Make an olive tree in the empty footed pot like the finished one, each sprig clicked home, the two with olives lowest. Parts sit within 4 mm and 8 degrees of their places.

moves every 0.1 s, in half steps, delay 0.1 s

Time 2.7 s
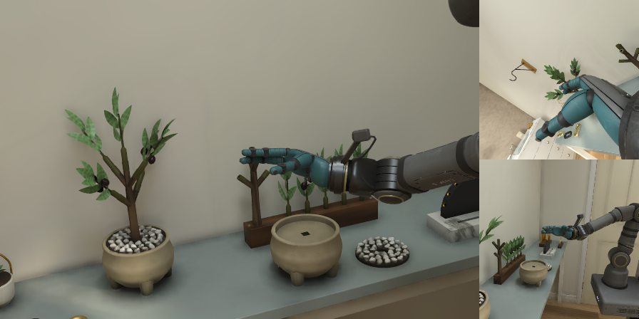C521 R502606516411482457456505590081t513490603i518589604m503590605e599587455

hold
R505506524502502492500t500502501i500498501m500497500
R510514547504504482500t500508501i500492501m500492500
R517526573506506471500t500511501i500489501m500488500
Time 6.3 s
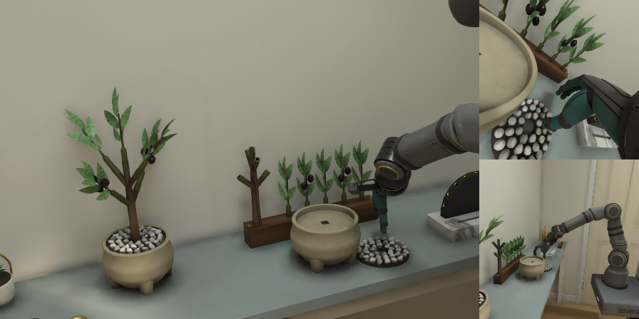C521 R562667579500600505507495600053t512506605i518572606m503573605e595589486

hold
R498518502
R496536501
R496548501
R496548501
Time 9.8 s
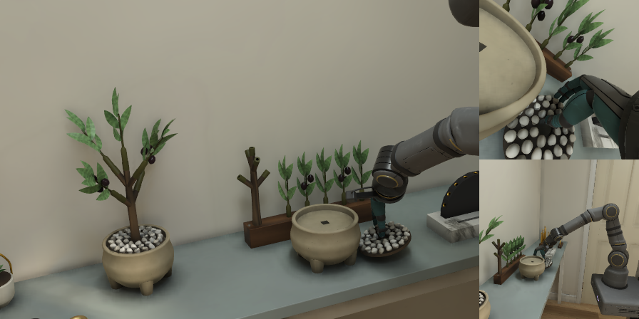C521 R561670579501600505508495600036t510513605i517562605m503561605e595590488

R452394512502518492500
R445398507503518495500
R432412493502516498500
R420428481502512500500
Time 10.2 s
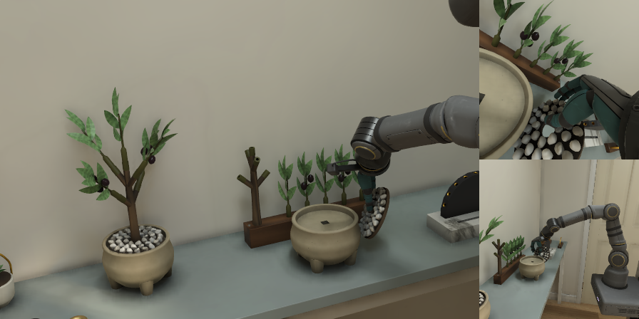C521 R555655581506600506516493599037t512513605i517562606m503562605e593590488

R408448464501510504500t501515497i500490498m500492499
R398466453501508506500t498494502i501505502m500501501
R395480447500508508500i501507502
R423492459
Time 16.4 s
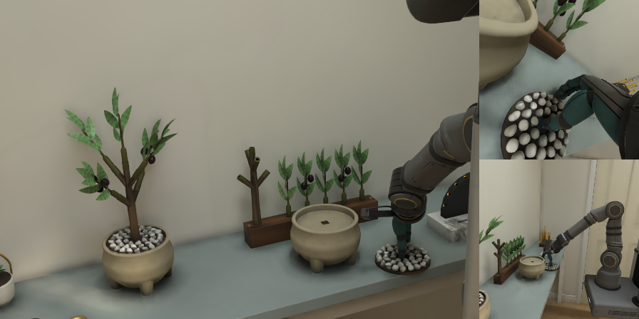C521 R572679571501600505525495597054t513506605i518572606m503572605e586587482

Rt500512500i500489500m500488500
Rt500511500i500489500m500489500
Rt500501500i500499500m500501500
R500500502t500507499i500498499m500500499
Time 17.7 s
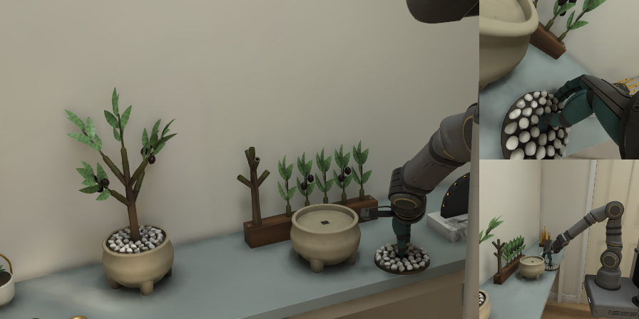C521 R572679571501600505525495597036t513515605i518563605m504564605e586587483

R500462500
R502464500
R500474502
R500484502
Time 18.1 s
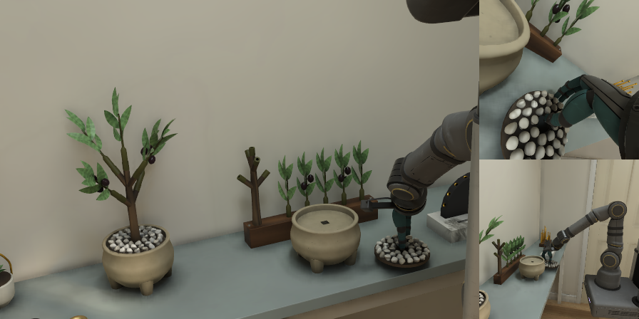C521 R572674571501600505525495597036t513515605i518563605m504564605e586586479

hold
hold
hold
hold
R500472500500502500500
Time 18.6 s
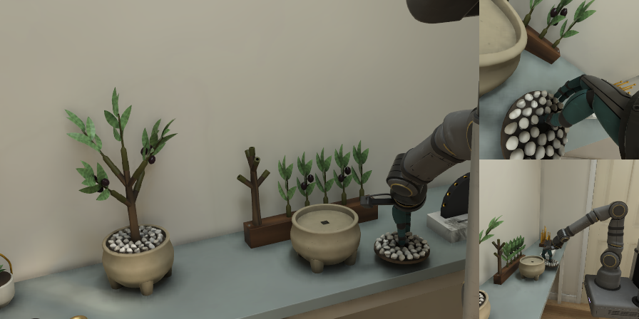C521 R571672571501600505525495597036t513515605i518563605m504564605e586586478

R498442500500504500500
R492406500500510500500
R484386499500514500500
R463382500502516500500
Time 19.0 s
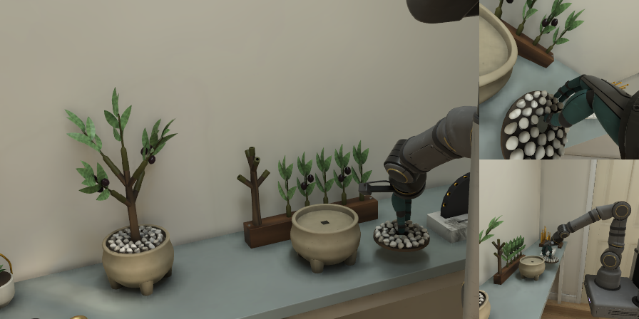C521 R571663571502600505528494596036t513515605i518562605m504564605e586586475

R445390500502514502500
R415408504502512502500
R392428507500510502500
R373454518498508502500
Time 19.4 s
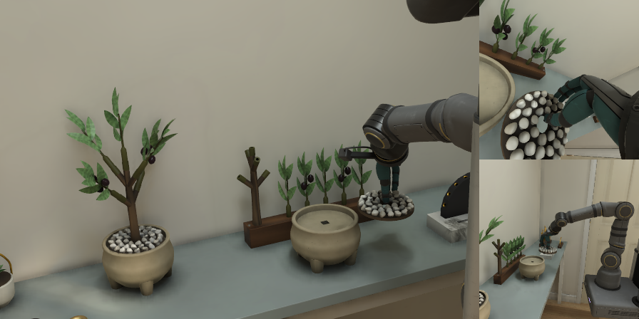C521 R562647571501600506535494594036t513515605i518562605m504564605e586586472

R367476526498510502500
R381498529498508502500
R403516530498508502500m499493498
R434532522
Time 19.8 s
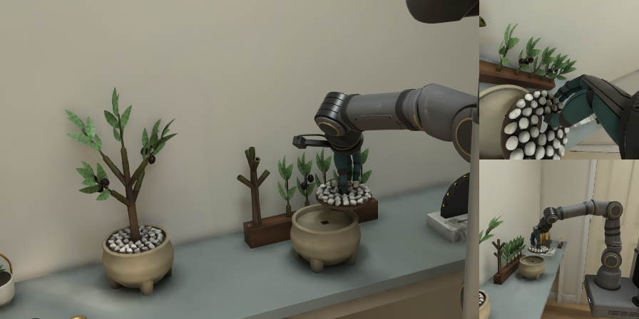C521 R543643574502600505539495592036t513515605i518562605m504564605e583587485

R460540516
R480534508
hold
hold
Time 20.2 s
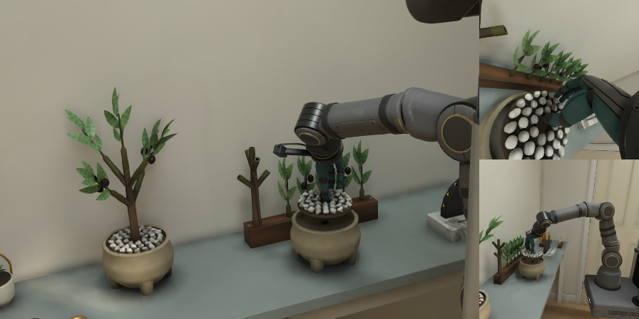C521 R536649577501600504541496591036t513514605i518562605m503564605e580589494

hold
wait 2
R500504500502500498500
R498510498507500495500
R497516497510500494500
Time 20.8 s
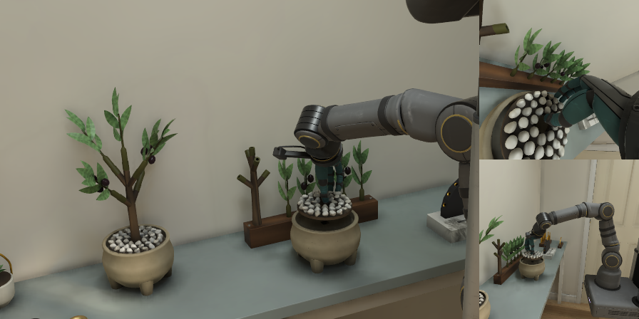C521 R536649577501600504541495591036t513514605i518562605m503564605e580589494

R497520497510500494500t500517497i500491499m501493498
R498522500
R500524500
R500524500
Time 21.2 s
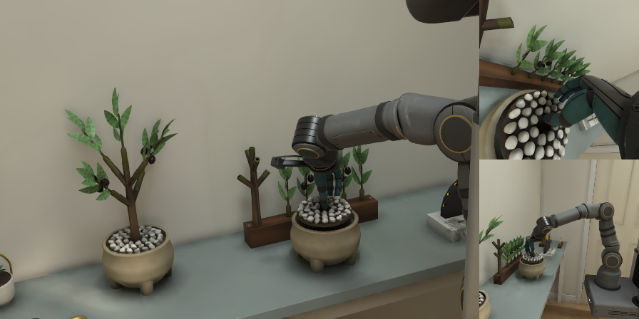C521 R535652576505599509540490591036t513514605i518562605m503563605e579589494

R502524500t500513498i500493499m500495499
Rt500504500i500498500m500498500
R502510500t500499500i500501500m500501500
Rt500499500i500501500m500501500
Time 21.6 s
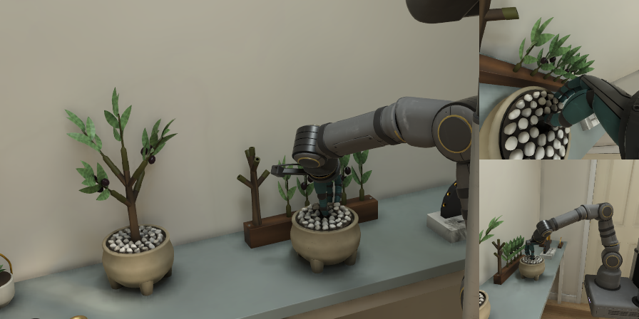C521 R535656576505599510540489591037t513514605i518562606m503564605e579590495

Rt500499500i500502500m500502500
Rt500498500i500502500m500502500
Rt500498500i500503500m500502500
Ri500503500
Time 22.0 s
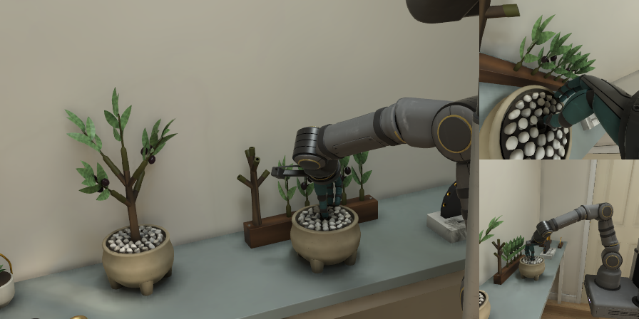C521 R535657576505599509540489591043t513511605i518565606m503567606e579590495

hold
Rt500501500
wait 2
R500474502
R500450502500502500500t500503500i500497500m500497500
R493432505503506505500t500504499m500498499
R486430507505510507500t500509498i499494499m500497499
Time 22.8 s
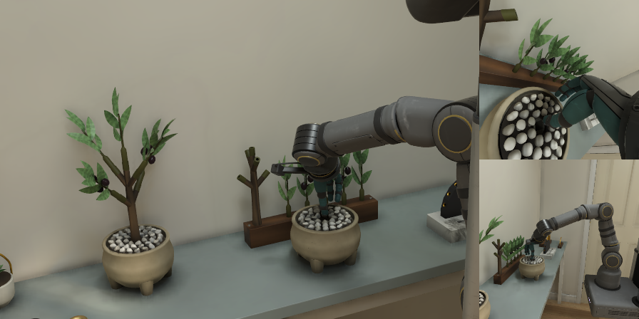C521 R535654576505599509541489591043t513512605i518567606m503566606e579590494

R475438511510514512500t500502500i500498500m500499500
R466448513513520517500t500506499i500495499m500497500
R458456515517524524500t500497500i500501500m500499500
R452462514518528529500t500497500
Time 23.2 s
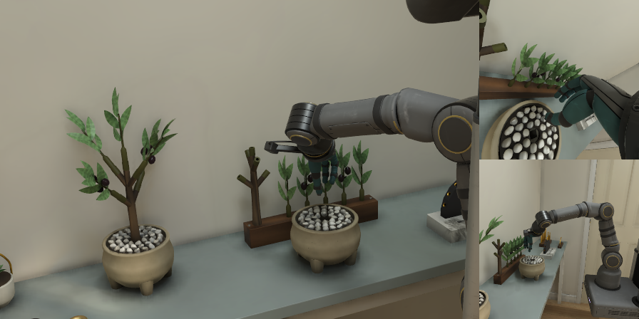C521 R532644578500599513547488587033t513518604i518562605m503564605e579590494

R449470509522530531500m500501500
R448480505524530532500
R449488501526530532500
R449494499526528532500
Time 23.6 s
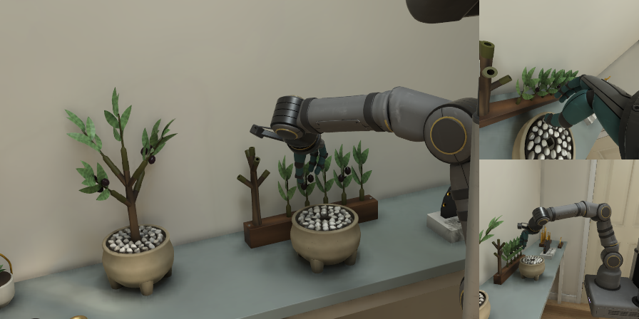C521 R524639580488596525562488578036t513515604i518563605m503563605e576591497

R449500499525528534500
R451506498525528534500
R452514496525528534500
R452522496526528532500
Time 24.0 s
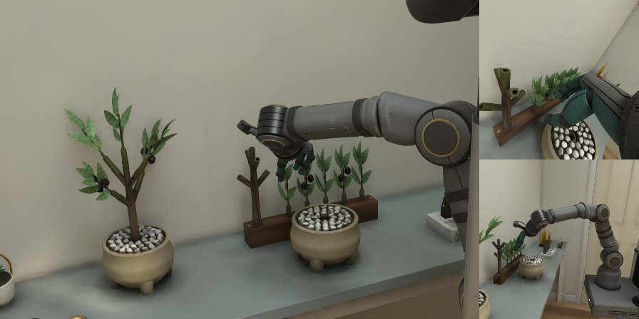C521 R515638580477589540575490565036t513515604i518563605m503564605e573592498

R454528494524526530500
R456532497523524527500e471520522
R460536504519520525500
R464540513514516519500
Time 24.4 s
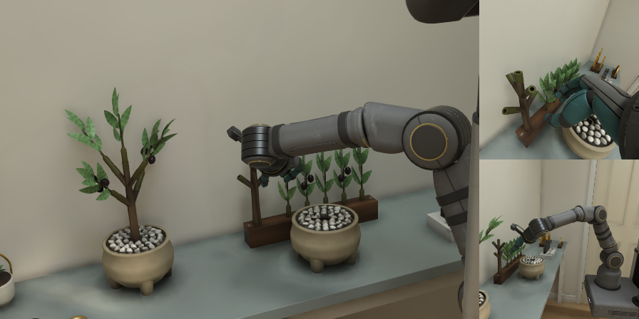C521 R508641580470578555585495553036t513515604i518563605m503564605e568594501

R471542522510510512500
R478540528507506508500
R485530523
hold
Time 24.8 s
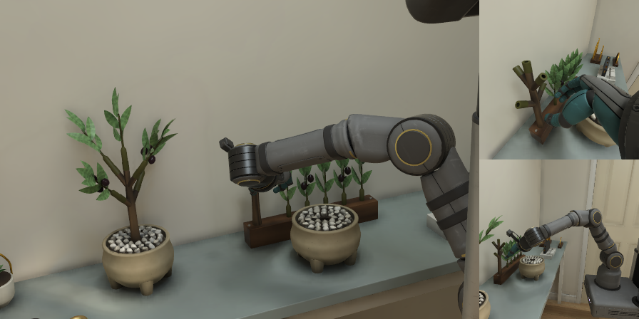C521 R503648582468571562589499546036t513515604i518563605m503564605e563599505

hold
hold
hold
R495512513t500503500i500498500m500498500
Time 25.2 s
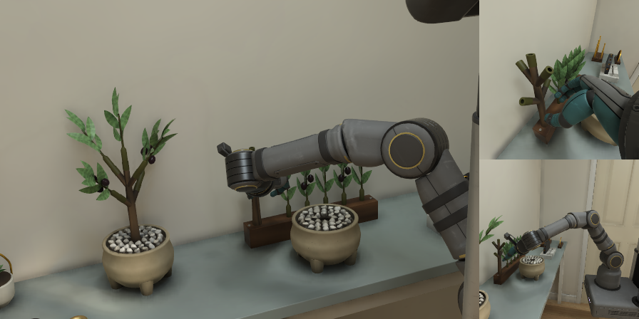C521 R501650584468570563589500546036t513515604i518563605m503564605e562600506

R491524525i500499500m501500500
R487532532498500500500t500507500i500496500m500498500
R487534532t500499500i500499500m500499500
R487532530t500504500i500497500m500498500
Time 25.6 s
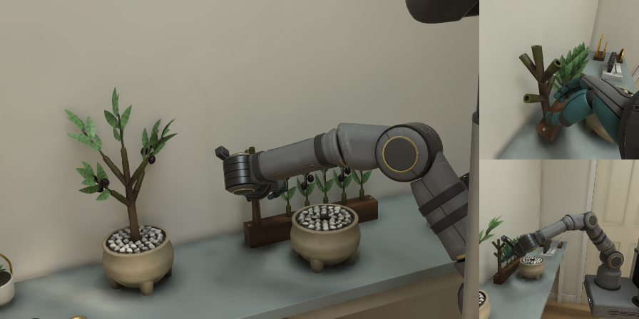C521 R500653587468571563589500546030t513519604i518561605m504562605e560602508

R488528526t499500500i500499500
R492520519t500502500i500498500
Rt500507499i500495499m500498500
Rt500499500i500501500m500499500
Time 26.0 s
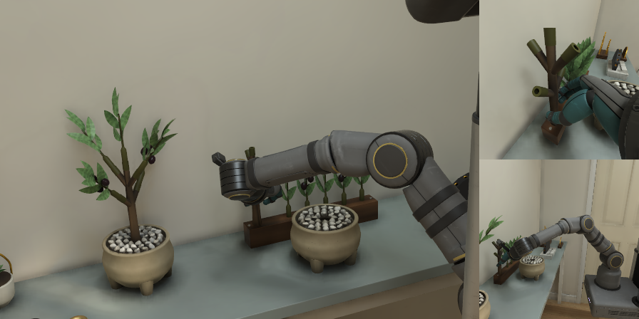C521 R498657591468571562589500546027t513520604i518559605m504561605e557606511

Rt500500501i500499500m500498500
Rt500502501i500497501m500496501
Ri500496500
Rt500505500i500495500m500495500
Rt500505500i500495500m500494500
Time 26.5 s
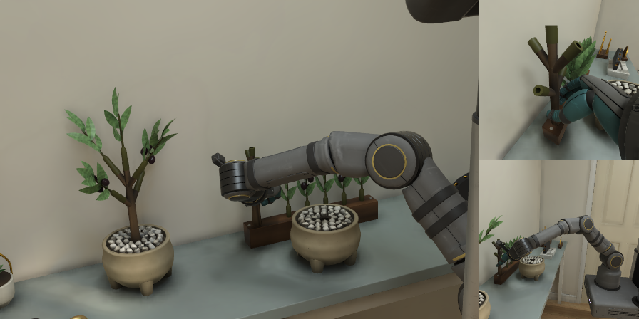C521 R498658591468571563589500546020t513524605i518555605m504557606e557607512

Rt500505500i500495500m500494500
Rt500501500i500499500m500494500
Rt500506498i500497499m500499499
Rt501512496i500494498m500498498
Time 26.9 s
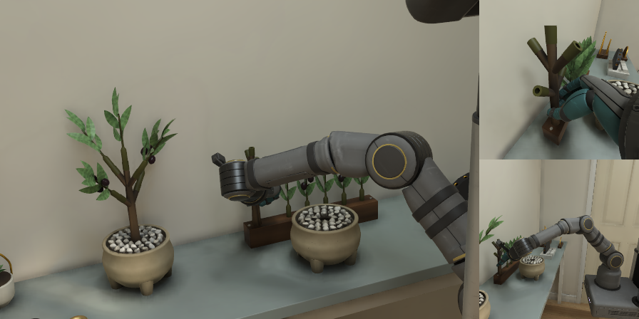C521 R498658591468571563589500546014t513525605i518552606m504552606e557607512

Rt501516494i500492497m500497497
Rt501514495m500495498
Ri499491497m500494498
Rt501509497i499494498m500495498
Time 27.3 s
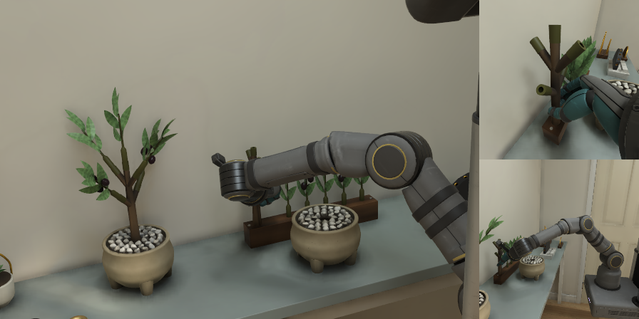C521 R498658591468571562589500546011t513528604i518551605m503553605e557607512

hold
hold
R500482500
R502466500
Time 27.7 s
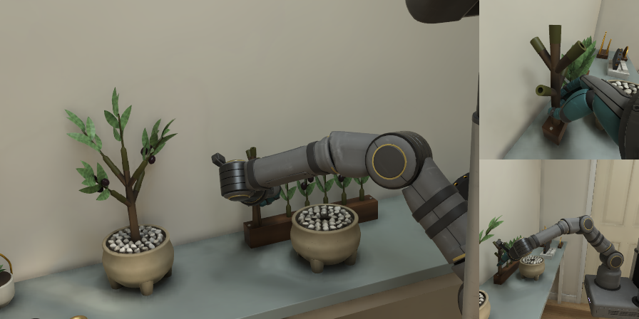C521 R498658591468571562589500546012t513527604i518551605m503552605e557607512

R502450500
R502444500
R502446502
R500454500
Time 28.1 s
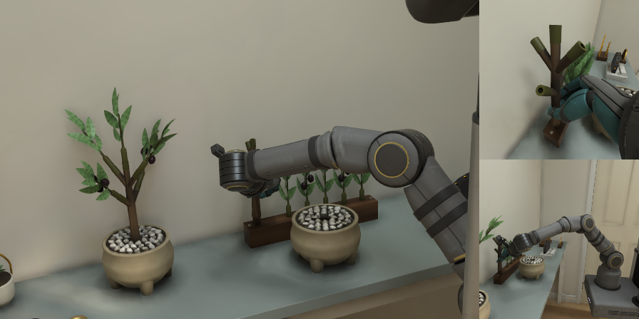C521 R498652591468571563589500546012t513527604i518551605m503552605e558606511

R502468500t501511497i499493498
R502482500t501513496i499492497
Rt501514496i500491497m501495498
hold
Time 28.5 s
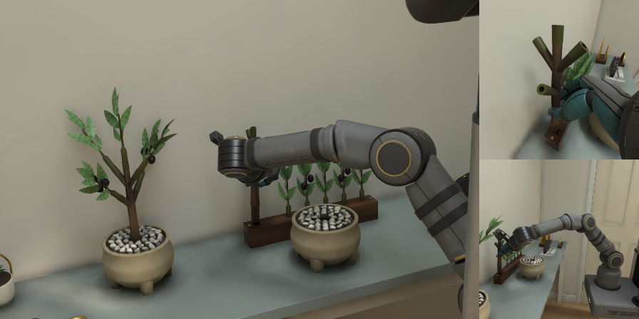C521 R498646591468571562589500546012t513528604i517551605m503552605e558605510

hold
hold
R507482497
R514464491
